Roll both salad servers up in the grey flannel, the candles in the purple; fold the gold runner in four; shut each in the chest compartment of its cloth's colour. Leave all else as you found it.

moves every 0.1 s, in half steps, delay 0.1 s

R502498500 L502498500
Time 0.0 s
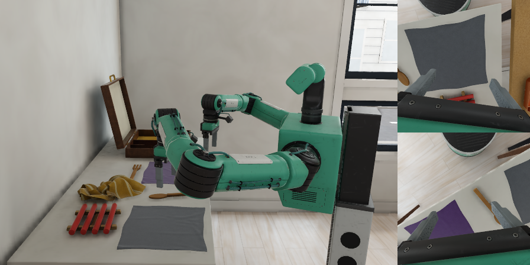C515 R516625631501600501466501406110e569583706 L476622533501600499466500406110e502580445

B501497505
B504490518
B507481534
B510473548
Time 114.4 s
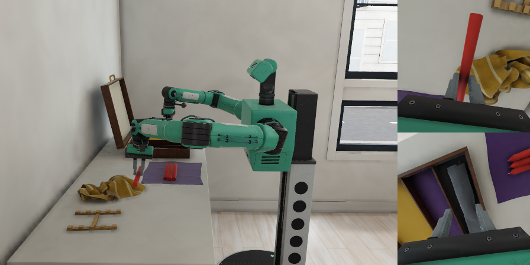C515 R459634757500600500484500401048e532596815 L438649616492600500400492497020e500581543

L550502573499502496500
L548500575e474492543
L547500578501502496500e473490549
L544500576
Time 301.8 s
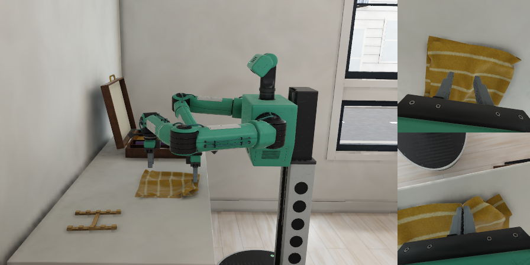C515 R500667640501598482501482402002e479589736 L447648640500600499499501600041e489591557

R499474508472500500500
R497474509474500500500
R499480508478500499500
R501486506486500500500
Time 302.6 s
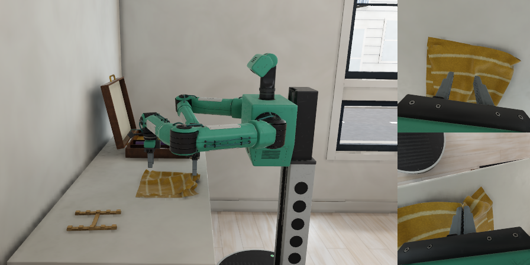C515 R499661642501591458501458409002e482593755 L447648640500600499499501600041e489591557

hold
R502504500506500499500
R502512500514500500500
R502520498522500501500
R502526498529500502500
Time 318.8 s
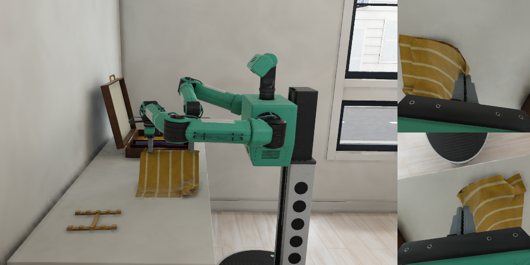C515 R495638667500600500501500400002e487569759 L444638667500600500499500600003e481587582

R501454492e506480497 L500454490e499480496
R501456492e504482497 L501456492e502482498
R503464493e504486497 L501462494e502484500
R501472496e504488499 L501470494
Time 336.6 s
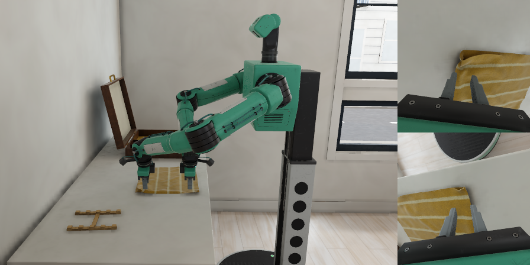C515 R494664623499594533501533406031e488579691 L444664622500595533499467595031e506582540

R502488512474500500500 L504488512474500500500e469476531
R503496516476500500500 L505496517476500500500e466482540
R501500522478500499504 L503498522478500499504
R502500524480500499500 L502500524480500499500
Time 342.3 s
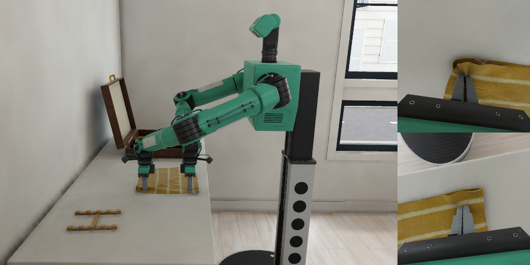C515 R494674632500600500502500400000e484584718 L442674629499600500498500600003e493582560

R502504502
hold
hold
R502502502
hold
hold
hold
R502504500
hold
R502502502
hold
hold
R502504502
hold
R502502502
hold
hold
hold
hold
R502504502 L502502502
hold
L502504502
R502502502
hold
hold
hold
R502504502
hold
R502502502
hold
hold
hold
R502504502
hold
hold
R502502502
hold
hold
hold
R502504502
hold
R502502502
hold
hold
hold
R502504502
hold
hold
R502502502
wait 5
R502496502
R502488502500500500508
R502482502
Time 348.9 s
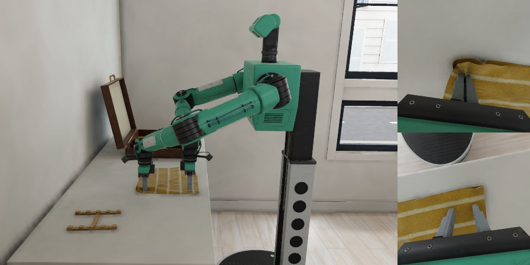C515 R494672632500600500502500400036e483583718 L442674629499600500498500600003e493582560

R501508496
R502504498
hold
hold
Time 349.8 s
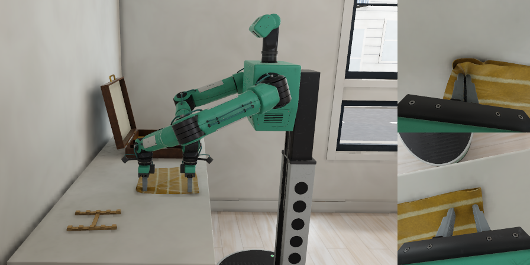C515 R494674630500600500502500400036e484584717 L442674629499600500498500600003e493582560

R500506502
hold
R501506504
R501506504500500500493
R501506506
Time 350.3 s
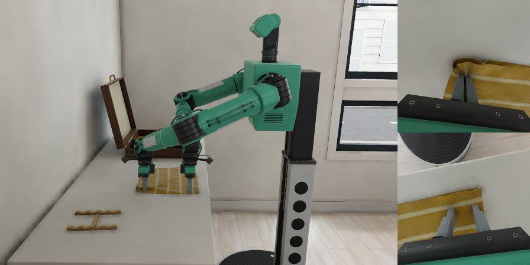C515 R494674630500600500502500400036e484584717 L442674629499600500498500600003e493582560

R501506506498500500495
hold
R501504504500500500495
R501504506
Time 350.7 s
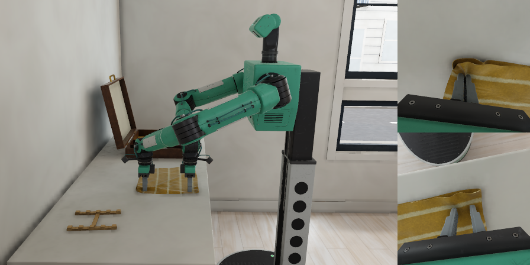C515 R494674631500600499502499400025e484584717 L442674629499600500498500600003e493582560

R503506506500500500494
hold
R501504506498500500495
R501506508
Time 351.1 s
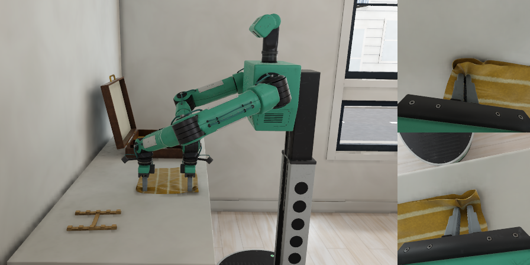C515 R494674631500600500502500400015e484584718 L442674629499600500498500600003e493582560

R501506508500500500495
R501506508502500500495
hold
hold
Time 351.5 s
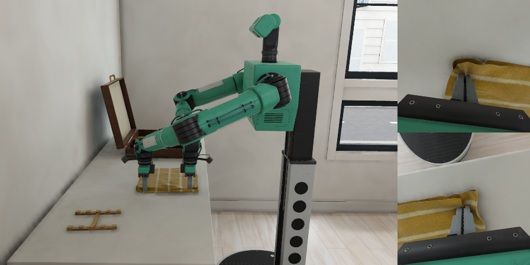C515 R494674632500600499502499400002e484584718 L442674629499600499498500600003e493582560

hold
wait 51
R503490504 L503490504502500500500
R505474503 L501474508
R504456501 L500456514500500500495
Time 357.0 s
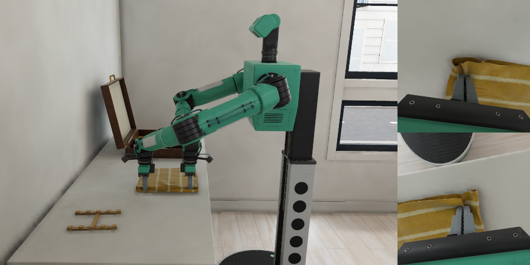C515 R494673632500600500502500400002e483584719 L442673629500600500498500600003e493582560

R505444507 L501444518
R503440516 L501440522
R501444520 L500442524
R500444526 L500444524
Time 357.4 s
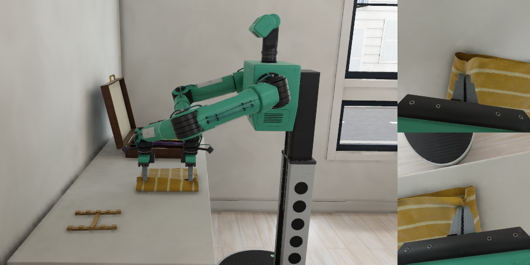C515 R494661634499600500502500400002e481577721 L441661633500600500498500600002e492577560

R499444531 L500444526
R501446532 L500444528e486474516
R501446530 L500444528e486472516
R501446530 L501446530e487478520
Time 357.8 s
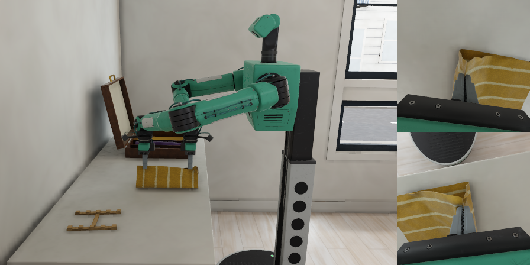C515 R494649640500600500502500400002e480570728 L441649638500600500498500600002e489572561

R501448532 L501448530e489480520
R501450532 L501450530e487478522
R501452534 L501448534502500500500e487476522
R502450536 L500450536
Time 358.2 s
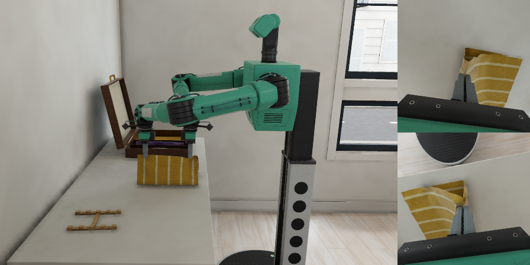C515 R493638647500600500501500400002e479562736 L441638645500600500498500600002e487566565

R500450536 L500450536
R500452538 L502452536
R500452538 L500450538
R502452538 L500450538
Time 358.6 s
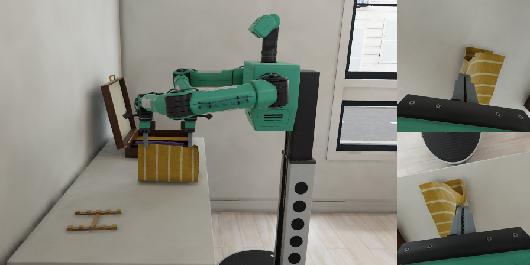C515 R493627655500600500501500400002e480555745 L440627653500600501498499600002e484561570

R502452536 L502452538
R502452536 L500452536
R500452536 L500450536
R502452536 L501450534
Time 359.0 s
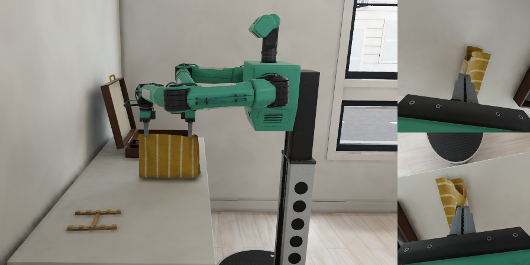C515 R492617664500600500501500400002e482549754 L440617661500600501498499600002e482556577

R501450534 L501448532e491472534
R501450532 L501448532
R501448530 L499448531500500500500
R500448528 L500448528
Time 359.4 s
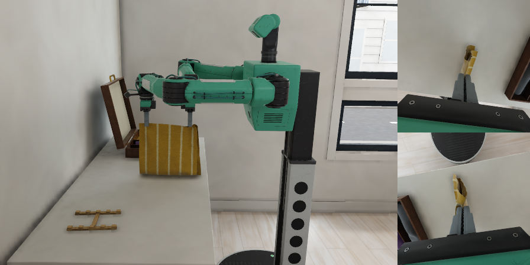C515 R492606671500600500501500400002e485543763 L439605669500600501498499600002e481550584

R500446526e517470532 L500446526
R500446526e519466527 L500444524
R500446526 L500444524
R500444524 L500444524
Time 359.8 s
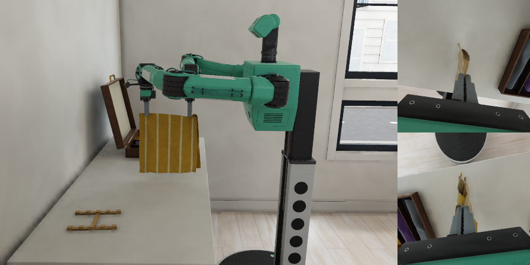C515 R491594677500600500501500400002e489536770 L439594675500600501498499600002e480545590

R500446524 L500446524e501470532
R501450520 L499450520e501470532
R503456516 L501456516
R502466512 L502466512
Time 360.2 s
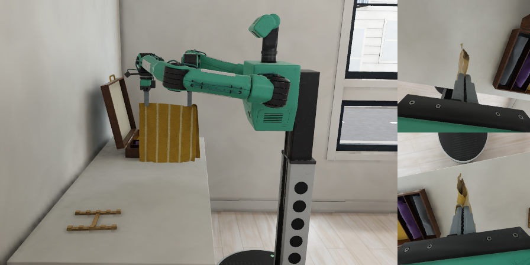C515 R491583683500600500501500400002e493531775 L438583680500600500499500600002e480538597

R501476508 L501474506
R500486502 L500484502
hold
hold
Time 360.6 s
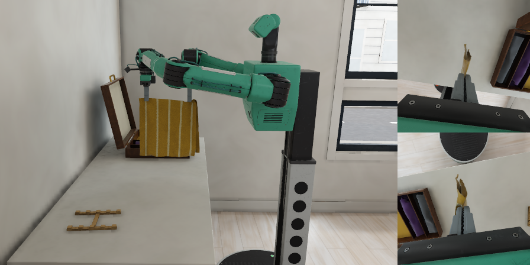C515 R490579684500600500501500400002e495528777 L438578682500600500498500600002e481535600

hold
hold
hold
hold
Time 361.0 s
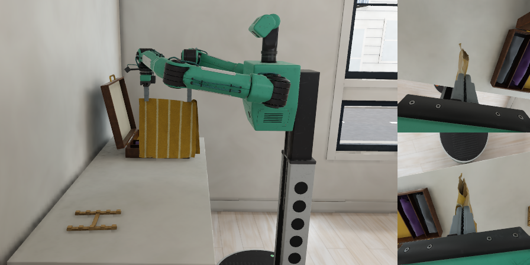C515 R490579684500600500501500400002e495528777 L438578682500600500498500600002e481535600

R503498495 L503500495
L503500493
hold
hold
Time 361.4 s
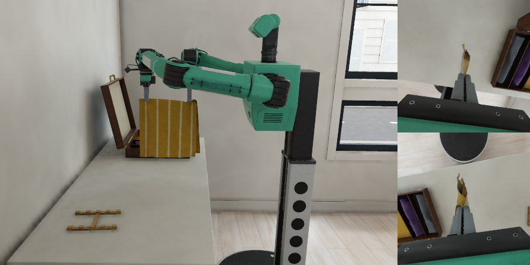C515 R490579684500600500501500400002e495528777 L438579681500600500498500600002e481536599

hold
hold
hold
hold
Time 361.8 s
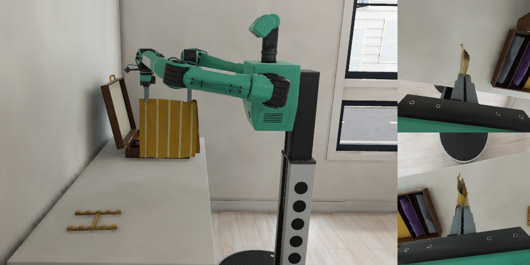C515 R490579684500600500501500400002e495528777 L438578681500600500498500600002e481536599

hold
hold
hold
hold
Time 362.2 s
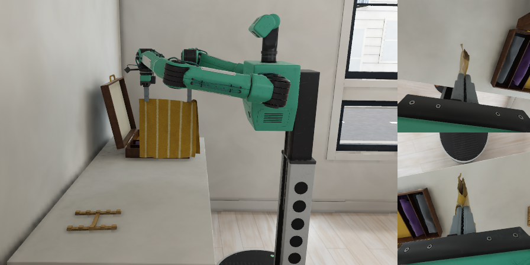C515 R490579684500600500501500400002e495528777 L438578681500600500498500600002e481536599

hold
hold
hold
hold
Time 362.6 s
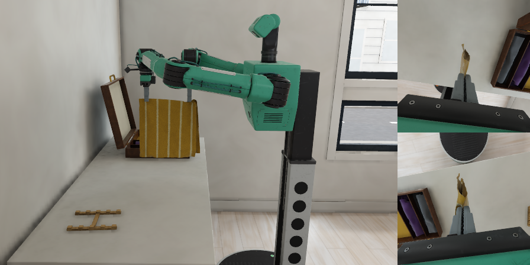C515 R490579684500600500501500400002e495528777 L438578681500600500498500600002e481536599

hold
hold
hold
hold
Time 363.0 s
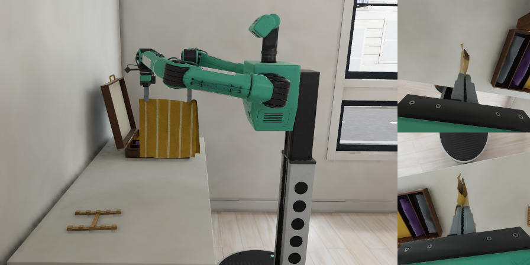C515 R490579684500600500501500400002e495528777 L438578681500600500498500600002e481536599

hold
B500499500
B500495500
B501488500
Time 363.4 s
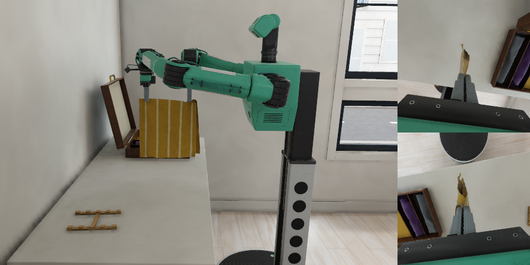C515 R490579684500600500501500400002e495528777 L438578681500600501499499600002e481536599

B502480500
R503500506 B503472500
L501498508 B504465501
B504459501
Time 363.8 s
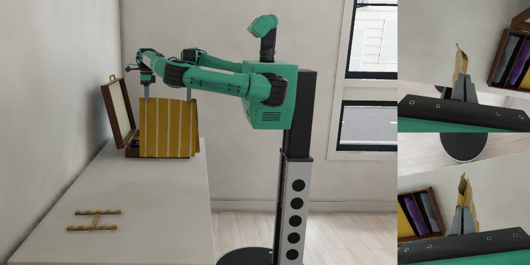C515 R489579693500600500501500400002e494528785 L437578691500600501498499600002e480536607

B504453500
B505447500
B506442501
B506439501
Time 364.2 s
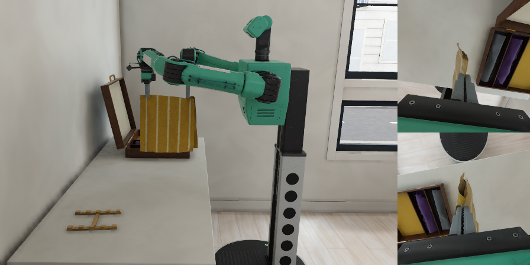C515 R487579715500600500501500400002e492528805 L435578712500600501498499600002e478536628

B506436500
B507433500
B507432501
B506432501
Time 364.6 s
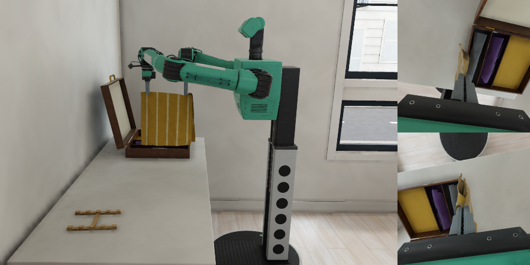C515 R484579744500600500501500400002e488528834 L431578742500600501498499600002e474536656

B506431500
B507431500
B507434501
B506437501
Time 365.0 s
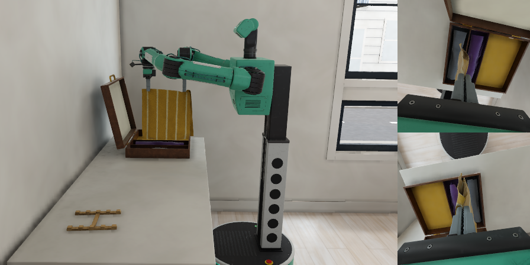C515 R480579775500600500502500400002e485528864 L428578772500600500498500600002e471536686

B506440500
B506444500
B505450500
B504455500
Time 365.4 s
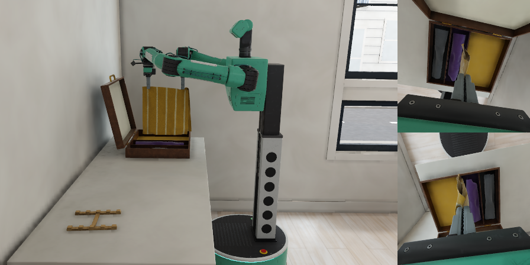C515 R477579800500600500502500400002e481528890 L424578798500600500498500600002e468536712

B503462501
B503468501
B503476500
B502483500
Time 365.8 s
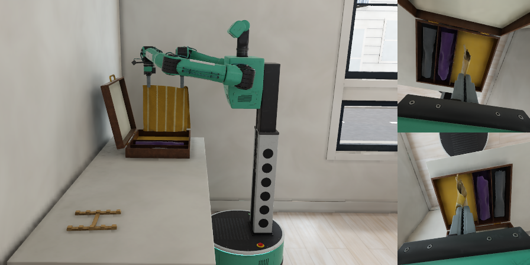C515 R476579816500600500502500400002e479528907 L423578813500600500498500600002e466536729

B501491500
hold
hold
hold
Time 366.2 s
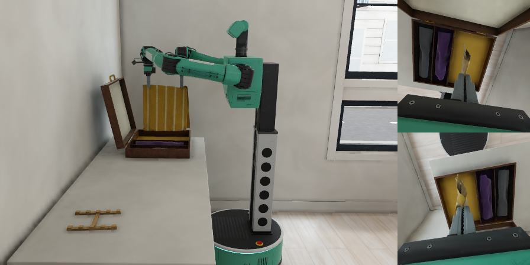C515 R475579819500600500502500400002e478528912 L422578817500600500498500600002e466536734

hold
hold
hold
hold
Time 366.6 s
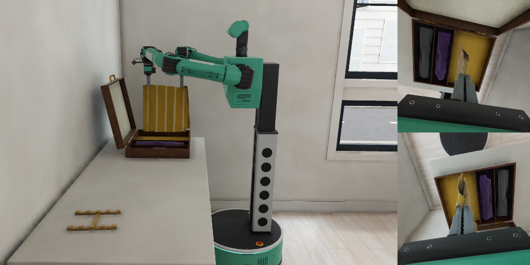C515 R475579819500600500502500400002e479528912 L422578817500600500498500600002e466536734

hold
hold
hold
hold
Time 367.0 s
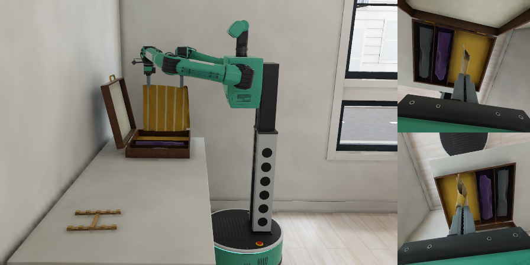C515 R475579819500600500502500400002e479528912 L422578816500600501498499600002e466536734

hold
hold
hold
hold
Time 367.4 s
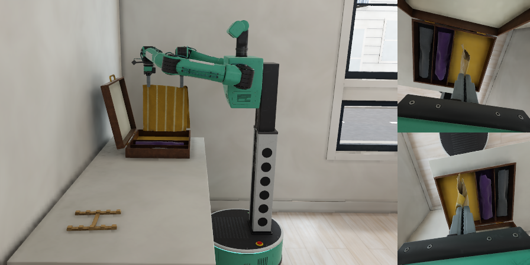C515 R475579819500600500502500400002e479528912 L422578816500600500498500600002e466536734

hold
hold
hold
hold
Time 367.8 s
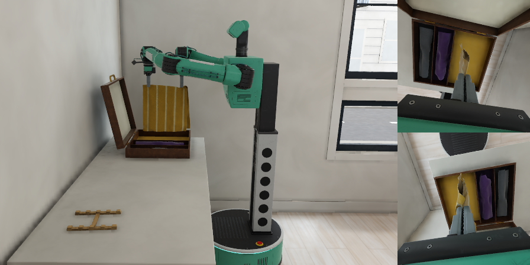C515 R475579819500600500502500400002e479528912 L422578816500600500498500600002e466536734

hold
hold
hold
hold
